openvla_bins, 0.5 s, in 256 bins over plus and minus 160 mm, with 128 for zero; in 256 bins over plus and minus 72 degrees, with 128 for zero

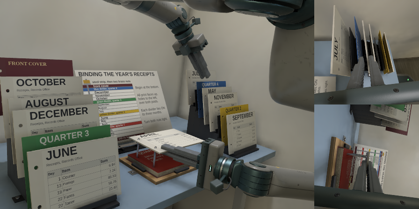R 27 135 799, -83 -19 53, 10 -97 -21, 4. L 192 -120 1085, 49 76 43, 68 -2 -74, 14. Base. Camera 383, 10 -97 -21

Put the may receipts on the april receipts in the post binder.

125 154 133 128 128 128 0 130 165 127 128 128 128 27 128 128 128
